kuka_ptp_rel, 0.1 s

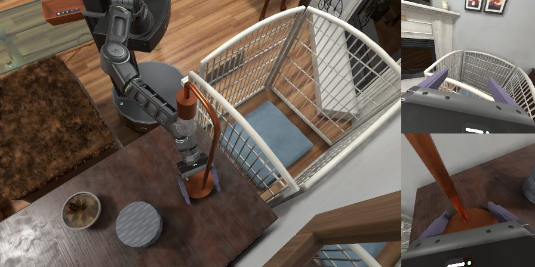R joints -91 -68 -108 62 61 -36 54, 474 -867 23, 40 -65 -64, -85 -53 0, 110. L joints -8 -12 -25 142 105 28 28, 523 209 264, 85 -40 -33, -44 -89 -6, 110. Torso joints 583. Camera 440 -1070 928, -1 44 -90, 99 13 6

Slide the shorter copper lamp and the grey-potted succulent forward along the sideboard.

R: PTP_REL {A1 1.56, A2 0.65, A3 0.23, A4 2.99, A5 -1.52, A6 -0.50, A7 2.29}
